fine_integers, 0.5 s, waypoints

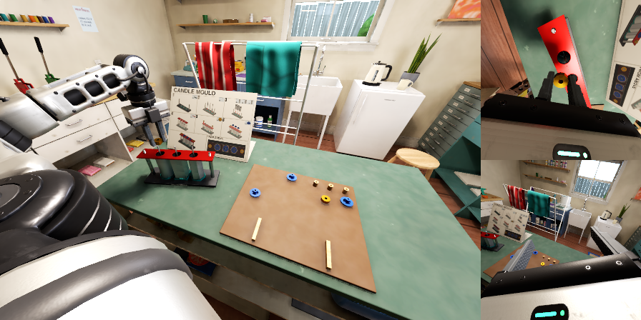R 394 -161 457, 74 67 -7, 63 -66 40, 110. L 276 570 184, 0 -1 -100, 100 4 0, 26. Base. Head 41 38. Camera 105 57 460, 60 52 -61, 66 -75 0
39401,-16125,45741,-18095,-11679,-19838,11000,27561,56953,18443,21733,22611,-73,2611,0,0,0,7187,6556

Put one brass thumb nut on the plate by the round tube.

39380,-16123,45744,-18099,-11679,-19840,11000,24342,63791,18371,19295,24786,38,18,-2,3,2,7168,6556
